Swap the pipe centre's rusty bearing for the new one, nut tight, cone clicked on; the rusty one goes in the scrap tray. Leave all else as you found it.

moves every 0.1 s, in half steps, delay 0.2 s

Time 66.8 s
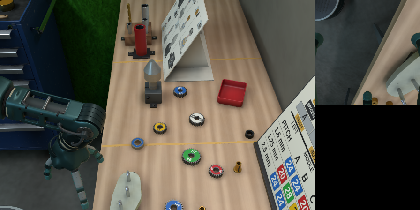C543 R440698391500600500599500485148t500416653i573542653m427542653e397616396

hold
R500494500e500494500
R500480500e500480500
R500468500e500466500
R500464500e500462500
R497470501e500470500
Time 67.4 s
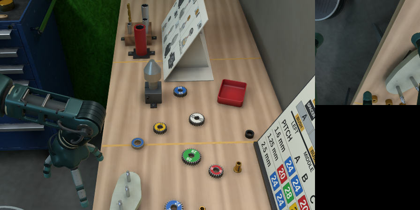C543 R440694391500600500599500485148t500416653i573542653m427542653e397612396

hold
R500498500
hold
hold
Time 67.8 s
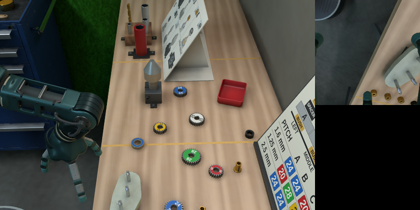C543 R440691391500600500599500485148t500416653i573542653m427542653e397608396

hold
R500500500500506500500t500503500i498499500m502499500
R500500500500512500500t500508500i493496500m507496500
R500498500500518500500t500512500i490494500m510494500
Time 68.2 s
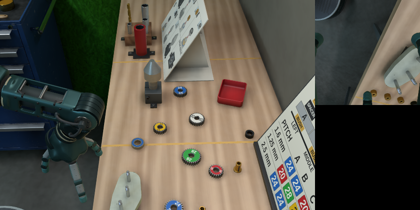C543 R440691391500600500599500484148t500416653i572542653m428542653e397607396

R503498499500526500500t500511500i490494500m510494500
R503500499500532500500t500508500i491495500m509495500
R503500499500536500500t500505500i491495500m509495500
R501498498500538500500t500504500i491495500m509495500
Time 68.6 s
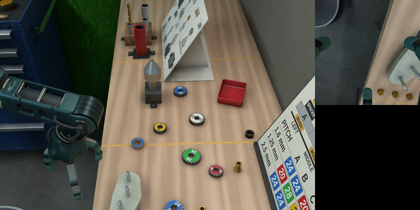C543 R441691391500600500594500466124t500430653i561535653m439535653e397607394

R503498499500538500500t500505500i491495500m509495500
R503496499501538498500t500507500i491495500m509495500
R503496499501538498500t500508500i490494500m510494500
R502496501500536500500t500508500i490494500m510494500
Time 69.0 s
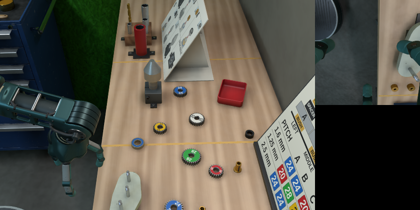C543 R441690391500600500581500441104t500436653i550529653m450529653e394611392

R504496501500536500500t500508500i496498500m504498500
R504496501500538500500t500508500i496498500m504498500
R504496501500538500500t500508500
R504494501501538498500t500508500
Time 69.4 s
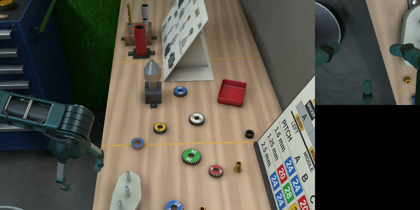C543 R442689391500600500561500421085t500446653i543525653m457525653e390616391

R504492501501538498500t500508499i486492497m514492497
R504490501500536500500t500502500i499499500m501499500
R506490502500536500500t500501500
R508488503500538500500t500499500
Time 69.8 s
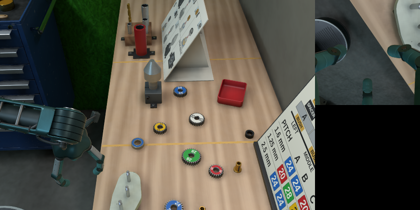C543 R443687392500600500537500407066t500455652i534520652m466520652e386620391

R508486503500538500500i503502500m497502500
R508482503500538500500
R507480505500538500500
R511476505501536498500
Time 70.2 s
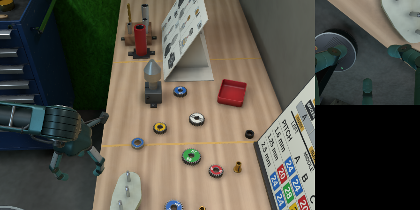C543 R444684392500600500509500400075t500454652i540523653m460523653e382623391

R513474506501536498500
R515470506500538500500
R517466507500538500500
R522460508500538500500
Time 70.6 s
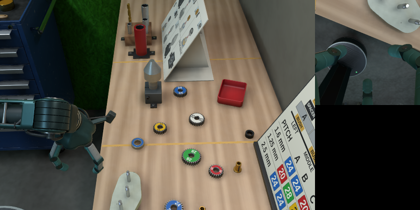C543 R447679393500600500481500402076t500454652i540523652m460523652e380626392

R525454510500536500500
R529448511500534500500
R530448509500532500500
R527456507500522500500
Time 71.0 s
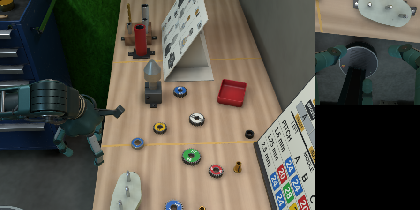C543 R452669395500600500455500411076t500454652i540523652m460523652e381625393

R518470505500514500500
R510486502
hold
hold
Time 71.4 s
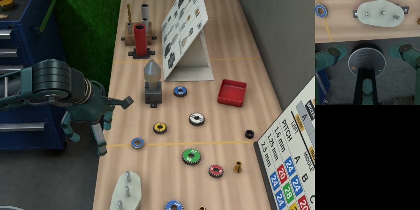C543 R457662396500600500444500417076t500454652i540523652m460523652e384622394

hold
B502500503
B508500512
R500500500 B516500526
R503502502 B524501540
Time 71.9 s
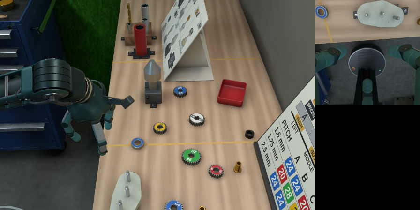C543 R457662397500600500445500417076t500454652i540523652m460523652e386622394

B531501552
R508504506 B537502560
B542503567
B545503572
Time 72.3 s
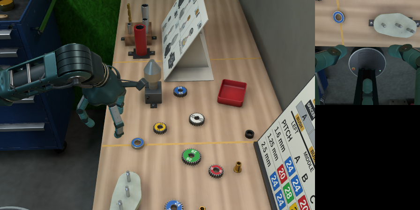C543 R468662415500600500456500410076t500454652i540523652m460523652e399622405

B547503573
R499500502 B547503574
B545503573
B542503568
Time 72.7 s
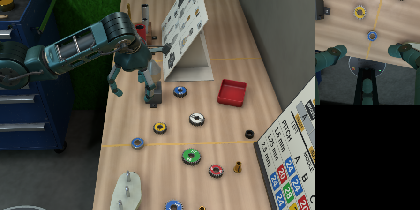C543 R483662450500600500477500403076t500454652i540523652m460523652e418622425

B537502559
B531502549
B524501538
R496496495 B517501526
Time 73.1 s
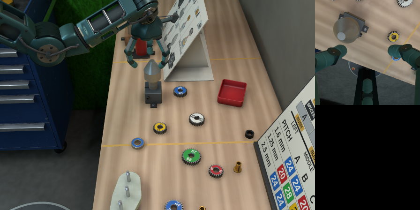C543 R489662483500600500496500400076t500454652i540523652m460523652e429622444

B508501512
R499498494
hold
hold
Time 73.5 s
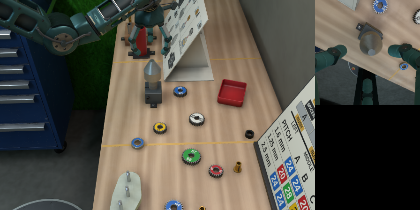C543 R490662494500600500503500400076t500454652i540523652m460523652e432622450

hold
hold
hold
hold
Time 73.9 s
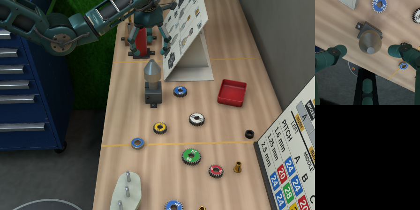C543 R489662493500600500503500400076t500454652i540523652m460523652e432622450

hold
R502510494 B500500500
R504528491
R505550489
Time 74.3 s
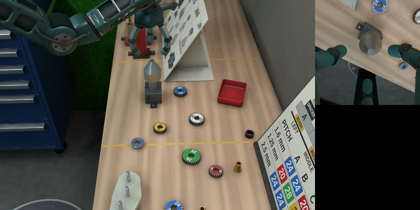C543 R489662493500600500503500400076t500454652i540523652m460523652e432622449

R507564490
R505572493
R499572497
R498558499
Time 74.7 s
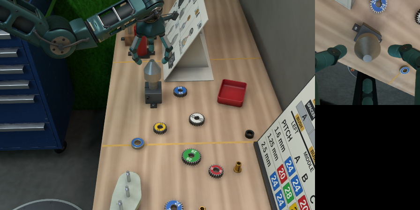C543 R491674491500600500502500400076t500454652i540523652m460523652e431623448

R500538500
R500518500
hold
hold
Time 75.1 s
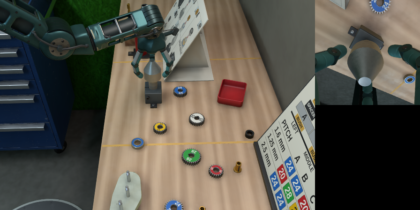C543 R490685491500600500502500400076t500454652i540523652m460523652e430624448

hold
R499504502
R499508504
R498508506
R499506504
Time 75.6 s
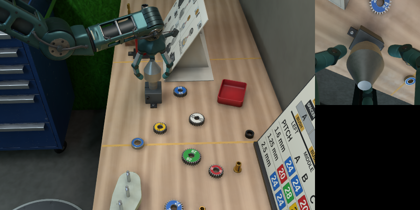C543 R490686491500600500503500400076t500454652i540523652m460523652e430624448

R499504502
hold
hold
Rt500505500i496498500m504498500
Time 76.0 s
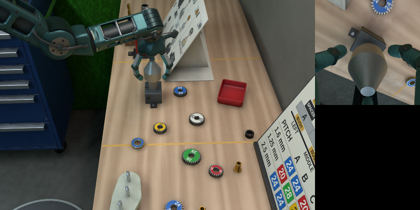C543 R490687492500600500503500400076t500454652i540523652m460523652e430624448

hold
Rt500505500i496498500m504498500
Rt500505500i496497500m504497500
Rt500505500i496497500m504497500
Rt500505500i496497500m504497500
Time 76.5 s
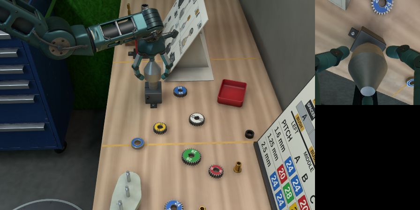C543 R490687492500600500503500400066t500459652i536521653m464521653e430624448

Rt500505500i496497500m504497500
Rt500505500i496497500m504497500
Rt500501500i499499500m505497500
Rt500513496i483490494m517490494
Rt500527489i467481483m533481483
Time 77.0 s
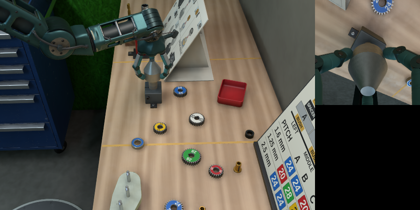C543 R490687492500600500503500400055t500465653i532518653m469518653e430624448

Rt500538481i456474470m544475470
R500496500t500536481
R500488500
R500478500t500535482
R500470500
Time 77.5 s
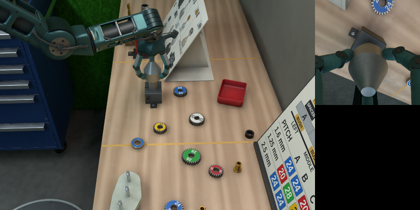C543 R490687492500600500503500400052t500467652i530518652m470517652e430624448

R500462500
R498466499
R498476499
R502482501
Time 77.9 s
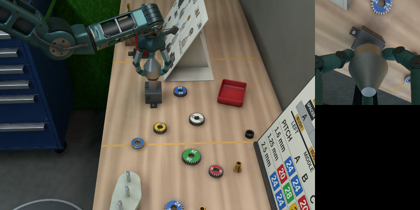C543 R490682492500600500502500400052t500467652i530518652m470517652e430624448

hold
hold
hold
hold
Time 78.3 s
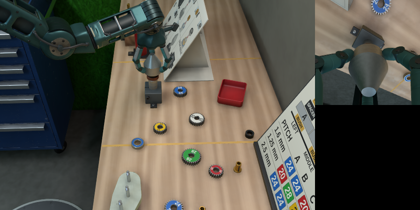C543 R490680492500600500503500400052t500467652i530518652m470517652e430624448

hold
R497494498
hold
R498494499
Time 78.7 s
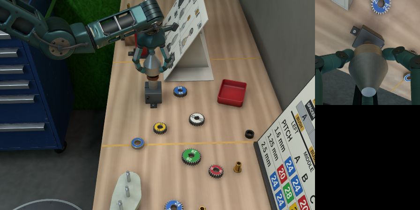C543 R490680492500600500503500400052t500467652i530518652m470517652e430624448

hold
hold
R498482499
R498468499
R496446502
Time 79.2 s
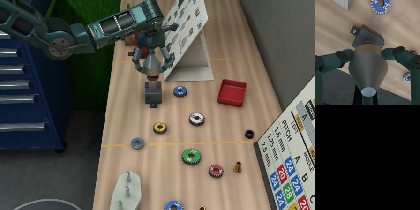C543 R490680492500600500503500400052t500467652i530518652m470517652e430624448

R490434510
R471446536
R447468558
R433486573
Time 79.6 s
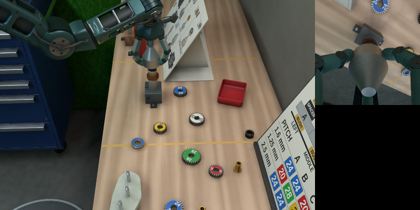C543 R489669494500600500502500400052t500467651i530518652m470517652e429624450

R434498578
R436520575
R443540565
R457564548
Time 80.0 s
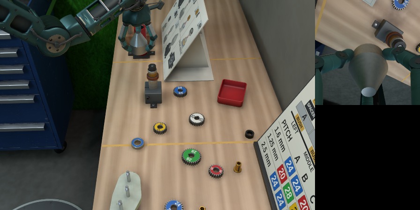C543 R475669510500600500503500400052t500467652i530518652m470517652e422627457

R471582531
R484594513
R495596504
R500592500
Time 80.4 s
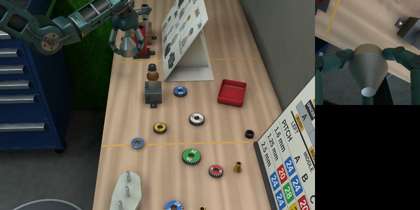C543 R467685519500600500503500400052t500467652i530518652m470517652e417628459

R503584499
R501564498
R501542498
R501524498
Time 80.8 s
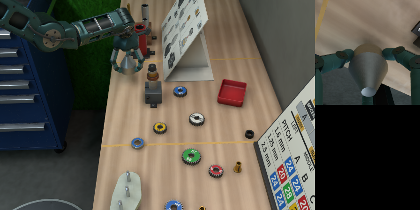C543 R467705520499600500503500400052t500467651i530518652m470517652e420625462

R501514498
hold
hold
hold
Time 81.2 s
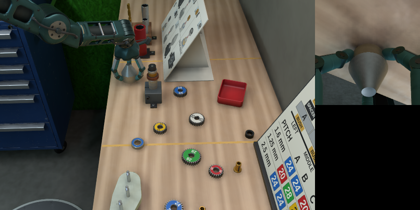C543 R467711520500600500503500400052t500467652i530518652m470517652e423621464

hold
R500496500
R500498500
hold
hold
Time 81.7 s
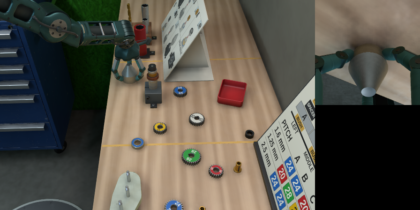C543 R467711520500600500503500400052t500467652i530518652m470517652e423621464

R501502498t500527488i465480481m534480481
Rt500510497i487493496m513493496
R501500498500502500500t500499500i500500501m500500501
R498500499t500499500i501501500m499501500
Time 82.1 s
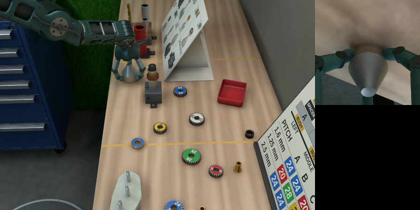C543 R467711520500600500503500400052t500467652i531518652m470517652e424620465

R498496499t500499500i501501500m499501500
R498492499t500499499i501501499m499501499
R498486499t500495500i504502500m495503500
R498486499t500492501i506504500m493504500
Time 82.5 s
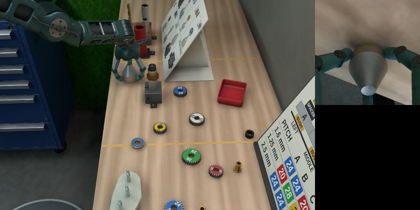C543 R467710520500600500502500400058t500464652i533519652m467519653e423622464

R498492499i505503500m495503500
Ri502501500
Rt500499500
hold
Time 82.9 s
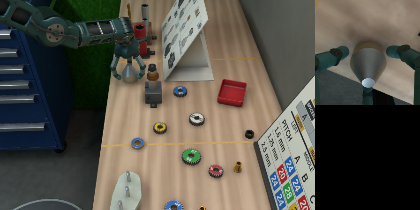C543 R467708520500600500502500400071t500456653i538522652m462522652e421624463

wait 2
R500486500t500506500i495497500m505497500
R500472500t500512500i490494500m510494500
R500448500t500512500i490494500m510494500
R500424500i490494500m511494500
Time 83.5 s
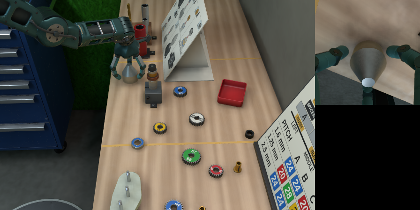C543 R467706520500600500502500400066t500459653i536521652m463521653e420625461

R502406497t500506500i496497500m504497500
R507400490500502500500i496498500m504498500
R522404476500508500500t500510497i490494496m510494496
R536418459499514502500t500501500i499499500m502499500
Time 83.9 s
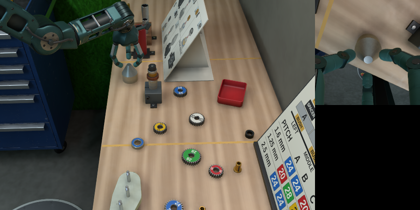C543 R467689519500600501502500400043t500470653i526515652m474515653e417629458

R553444442499518502500
R563468430499522502500
R566486422498524499500
R565498423498524499500
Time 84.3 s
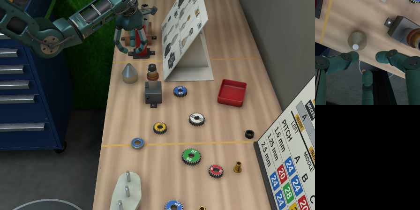C543 R476674509500600500490500400037t500473652i523513652m477513652e421628454

R554514435500522500500
R540526452500516500500
R520532475
R507530493498502499500
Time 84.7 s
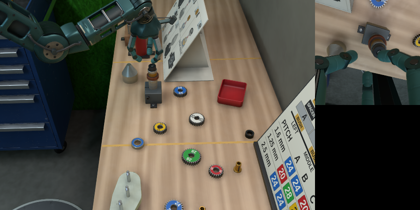C543 R488675494500600501474500404039t500472653i524514652m476514652e425627448

R502518501
R499506502
hold
hold
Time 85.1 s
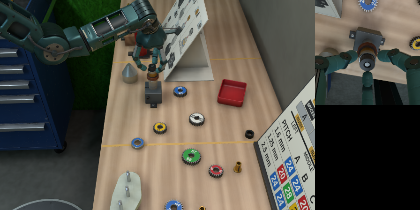C543 R490680492500600500472500404039t500472653i524514652m476514652e426627447

Rt500503500i498499500m502499500
Rt500505500i496498500m504498500
Rt500505500
Rt500505500i496498500m504497500
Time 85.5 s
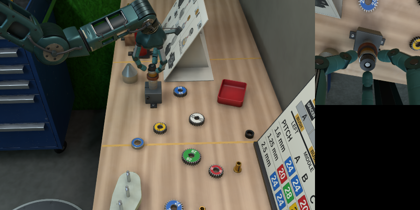C543 R490680492500600500472500404037t500474653i524514652m477513652e425628447

Rt500505500i496498500m504497500
Rt500505500i496498500m504497500
Rt500505500i496498500m504497500
Rt500500499i496497500m501500500
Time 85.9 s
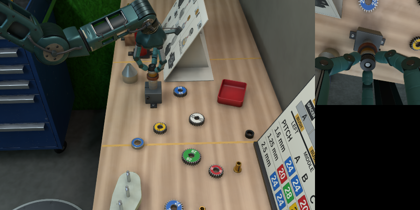C543 R490680492500600500472500404026t500480653i519511652m481511653e425628447

R500498500500496500500t500508496i491495495m510494495
R500500500500486500500t500523487i473484482m528484481
R500500500500450500500t500535477i461477465m540477464
R501498498500412500500t500528483i467481474m534480473
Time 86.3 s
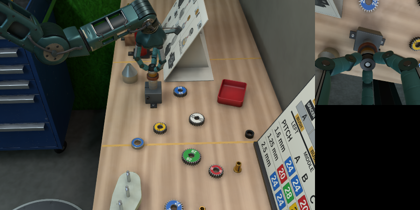C543 R490680492500600500476500403020t500482652i516509652m484510652e426627447

R501498498500394500500t500528482i466480472m534480472
R501498498501390498500t500531479i463479467m537478467
R501496498502388497500t500534476i460477462m540477462
R501496498503388492500t500536474i459476460m542476459
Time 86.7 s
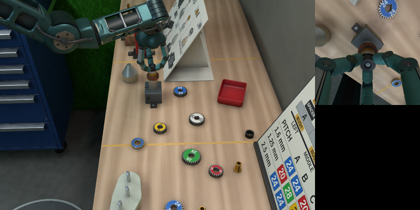C543 R490680492501600500545499411018t500484651i516509651m485509651e437616451

R501496498502388487500
R501496498500388483500m541476460
R501496498497390483500
R500496500495390482500
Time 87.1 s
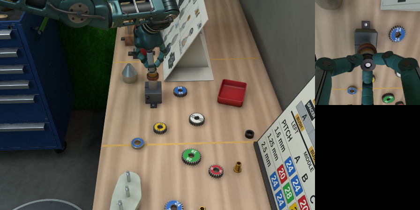C543 R490680492508600505596494473018t500484651i516509651m485509651e445602457

R502496501491390484500
R502496501487390486500
R503496502487390491500t500534476i458476459m542476459
R505496503485390494500
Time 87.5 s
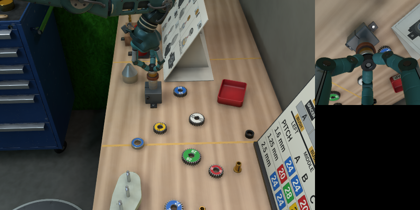C543 R490680491513599508584485552018t500485651i516509652m484509651e443599464

R504496505484390499500
R504496505483390503500
R504496505485390504500
R504496505488390504500
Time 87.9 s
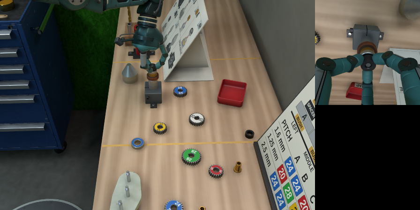C543 R490680491506600505520494598018t500484651i515509651m484509652e439601469

R502496504493390503500
R501496506496388502500
R499496504498388499500
R498496503499388497500
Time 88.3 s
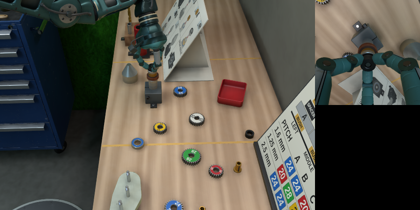C543 R490680492499600501443499582018t500484651i515509651m485509651e429616465

R499496502502388497500
R499496502501388498500
R497496501501390498500
R497496501502398497500
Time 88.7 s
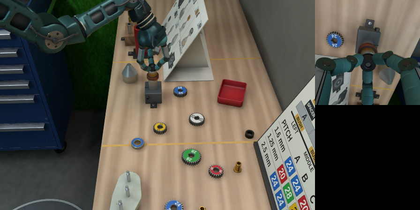C543 R490680492499600499401499513018t500484651i515509651m485509651e420628456

R499496502504436498500
R499496502504476498500
hold
hold
